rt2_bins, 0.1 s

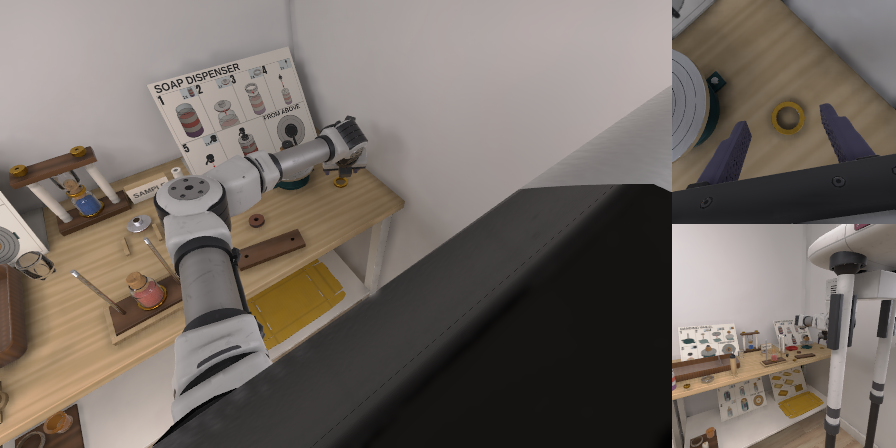R 783 -468 65, 47 -28 -84, -50 -86 0, 70. Base. Head -36 50. Camera 232 -45 652, 52 -38 -77, -59 -81 0

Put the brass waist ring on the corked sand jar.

0 131 126 122 128 128 128 92 128 128 128 128 128
